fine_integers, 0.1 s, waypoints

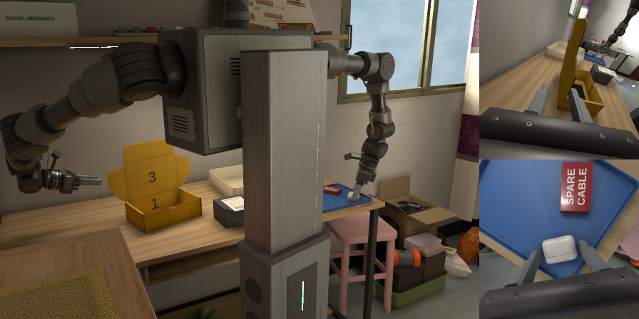R 136 -654 25, 27 16 -95, 52 -85 0, 72. L 602 214 171, -1 -97 -25, -100 0 2, 38. Base. Camera -725 619 593, 75 -60 -27, -63 -78 -3
13567,-65385,2543,-29115,-8173,-4636,7169,60150,21396,17075,14012,-13836,10585,3798,0,0,0

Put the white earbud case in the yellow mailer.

13580,-65378,2545,-29112,-8172,-4643,6724,60152,21396,17077,14062,-13871,10557,3798,-1,-1,0
